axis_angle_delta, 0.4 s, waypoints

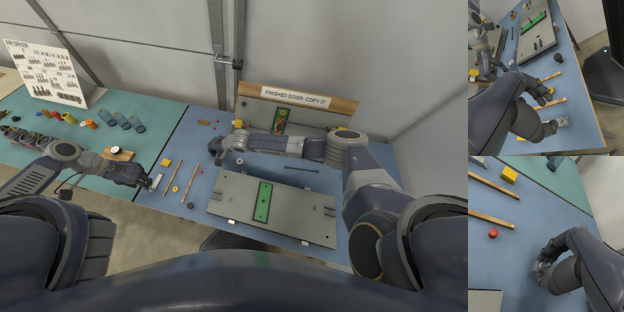R 481 83 31, 3 3 -100, 58 81 4, 15, tips 15 29 125, 24 59 125, 6 59 126, -10 41 57, -21 41 52. L 303 360 108, 0 0 -100, 0 100 0, 32, tips 15 -24 124, 24 -70 125, 6 -70 125, -10 -40 66, -22 -39 60. Base. Head 0 60. Camera 100 2 692, 50 0 -87, 0 -100 0

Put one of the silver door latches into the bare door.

right position: 0.0 0.0 4.5; rotation: 0.26 0.14 0.96 0.4; gripper: 0.0; thumb: 0.2 2.0 -0.6; index: -0.1 -0.8 -0.3; middle: -0.1 -1.0 -0.4; ring: -0.1 0.2 -0.1; little: 0.0 0.1 -0.1
left position: 0.0 -0.1 0.0; rotation: 0.97 -0.22 0.09 0.1; gripper: 3.2; thumb: 0.0 0.0 0.0; index: 0.0 0.0 0.0; middle: 0.0 0.1 0.0; ring: 0.0 0.0 0.0; little: 0.0 0.0 0.0
base: 0.0 0.0 0.0
head: 0.1 -0.1
